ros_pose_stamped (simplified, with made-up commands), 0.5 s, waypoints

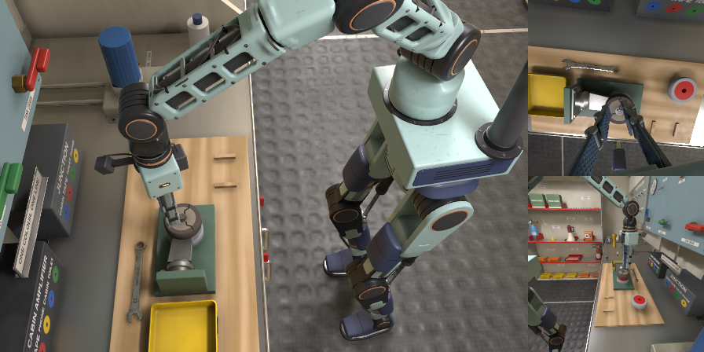R 563 138 139, 0 0 -100, 25 -97 0, 26. Base. Camera 480 681 1010, -10 -56 -82, -98 18 0
pose: {position: {x: 0.5630, y: 0.1380, z: 0.1393}, orientation: {x: -0.992, y: -0.124, z: 0.001, w: 0.001}}
gripper: {position: 0.0258}
base: {forward: 0.0000, left: 0.0000, turn_left: 0.000}

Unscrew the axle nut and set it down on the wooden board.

pose: {position: {x: 0.5436, y: 0.1289, z: 0.1395}, orientation: {x: -0.999, y: -0.031, z: 0.005, w: 0.001}}
